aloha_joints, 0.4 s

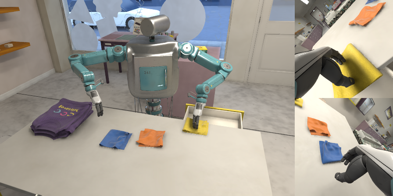R joints 64 83 -61 117 77 -50 12, 471 -351 937, 0 0 -100, 91 41 0, 40, tips 15 19 124, 22 74 125, 4 74 125. L joints 46 62 -61 117 39 -53 39, 475 247 817, 1 0 -100, -94 35 -1, 59, tips 15 -10 125, 21 -84 125, 4 -85 126. Torso joints 277. Base. Camera 1570 -64 1618, -88 1 -48, 3 100 -4
[0.810, 1.078, -1.056, 2.040, 0.686, -0.919, 0.674, 0.62, 0.015, -0.010, 0.125, 0.021, -0.084, 0.125, 0.004, -0.085, 0.126, 1.115, 1.441, -1.066, 2.038, 1.339, -0.880, 0.207, 0.42, 0.015, 0.019, 0.124, 0.022, 0.074, 0.125, 0.004, 0.074, 0.125, 0.277, 0.000, 0.000, 0.000]

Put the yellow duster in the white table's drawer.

[0.755, 1.149, -1.047, 2.114, 0.651, -0.903, 0.730, 0.63, 0.014, -0.008, 0.125, 0.021, -0.084, 0.126, 0.004, -0.085, 0.126, 1.115, 1.440, -1.066, 2.038, 1.338, -0.881, 0.207, 0.42, 0.016, 0.019, 0.124, 0.022, 0.074, 0.125, 0.004, 0.073, 0.125, 0.277, 0.000, 0.000, 0.000]
